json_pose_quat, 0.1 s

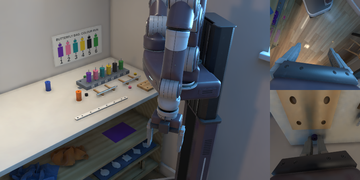R -67 -516 818, -22 -22 -95, 70 -71 0, 19. L 181 402 1039, 0 -1 -100, -87 50 0, 94. Base. Camera 471 1184 1704, -19 -85 -48, -98 20 4
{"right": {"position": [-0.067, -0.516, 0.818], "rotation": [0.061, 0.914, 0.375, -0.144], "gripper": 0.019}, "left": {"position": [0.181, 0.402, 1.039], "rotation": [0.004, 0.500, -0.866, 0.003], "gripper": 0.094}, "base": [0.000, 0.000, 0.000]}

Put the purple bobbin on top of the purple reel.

{"right": {"position": [-0.066, -0.516, 0.823], "rotation": [0.062, 0.914, 0.375, -0.145], "gripper": 0.013}}
